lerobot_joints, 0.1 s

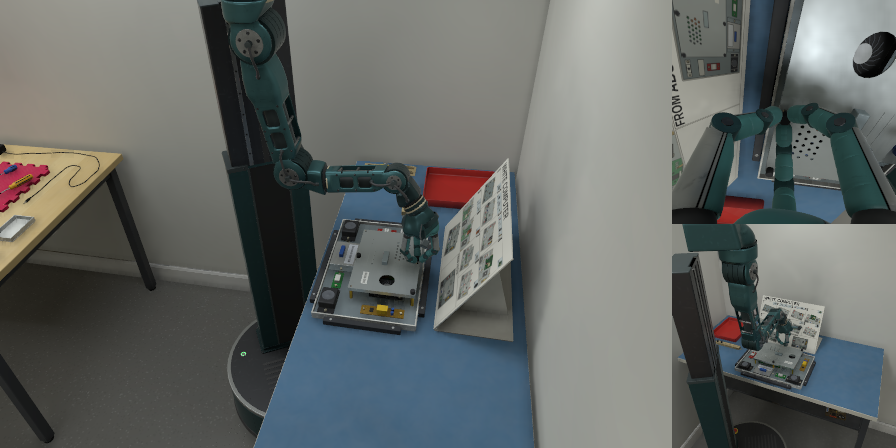R joints -60 2 94 -14 -58 -159, 288 319 82, 0 0 -100, -74 -67 0, 8, tips 0 -11 151, 11 7 152, -11 6 151. Torso joints 825. Base. Camera 1258 -176 1043, -76 21 -62, 30 95 -5
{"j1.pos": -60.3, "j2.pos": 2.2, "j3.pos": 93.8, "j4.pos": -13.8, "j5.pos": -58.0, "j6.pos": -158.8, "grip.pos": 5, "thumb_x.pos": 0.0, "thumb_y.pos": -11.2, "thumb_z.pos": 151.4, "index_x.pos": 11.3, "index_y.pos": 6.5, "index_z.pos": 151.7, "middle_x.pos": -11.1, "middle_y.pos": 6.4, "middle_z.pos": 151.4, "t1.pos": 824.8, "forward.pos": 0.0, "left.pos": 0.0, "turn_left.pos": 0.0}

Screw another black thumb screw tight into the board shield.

{"j1.pos": -60.3, "j2.pos": 2.2, "j3.pos": 93.5, "j4.pos": -13.8, "j5.pos": -57.7, "j6.pos": -158.7, "grip.pos": 0, "thumb_x.pos": 0.0, "thumb_y.pos": -4.3, "thumb_z.pos": 148.0, "index_x.pos": 2.8, "index_y.pos": 2.3, "index_z.pos": 147.1, "middle_x.pos": -3.0, "middle_y.pos": 0.3, "middle_z.pos": 147.0, "t1.pos": 824.9, "forward.pos": 0.0, "left.pos": 0.0, "turn_left.pos": 0.0}
